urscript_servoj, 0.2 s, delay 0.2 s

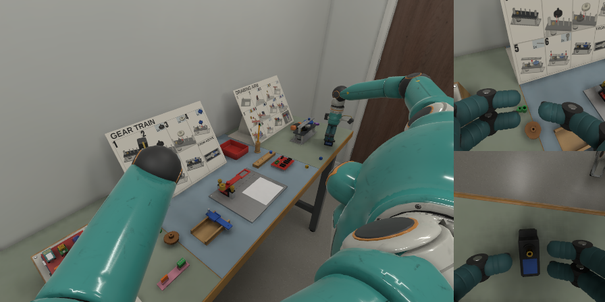R joints 44 95 -55 67 -71 71 62, 380 -648 31, -1 6 -100, -18 98 6, 33, tips 0 -25 130, 12 25 130, -12 25 131. L joints 60 92 -40 127 -111 48 -49, 522 258 237, 70 -29 -65, -38 -92 0, 16, tips 0 17 130, 12 -16 131, -12 -16 130. Torso joints 465. Base. Camera 87 474 589, 57 -65 -51, -76 -65 -2
servoj([0.7714, 1.6504, -0.9516, 1.1698, -1.2388, 1.2419, 1.0741]) # right
rq_move(188) # right
set_thumb([0.000, -0.025, 0.130]) # right
set_index([0.012, 0.025, 0.130]) # right
set_middle([-0.012, 0.025, 0.131]) # right
servoj([1.0544, 1.6143, -0.6922, 2.2099, -1.9422, 0.8443, -0.8632]) # left
rq_move(222) # left
set_thumb([0.000, 0.017, 0.130]) # left
set_index([0.012, -0.016, 0.131]) # left
set_middle([-0.012, -0.016, 0.130]) # left
set_torso([0.465])
set_base([0.000, 0.000, 0.0000])

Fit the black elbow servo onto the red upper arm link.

rq_move(217) # right
set_thumb([0.000, -0.019, 0.130]) # right
set_index([0.012, 0.016, 0.130]) # right
set_middle([-0.012, 0.016, 0.131]) # right
rq_move(221) # left
set_thumb([0.000, 0.018, 0.129]) # left
set_middle([-0.012, -0.015, 0.130]) # left
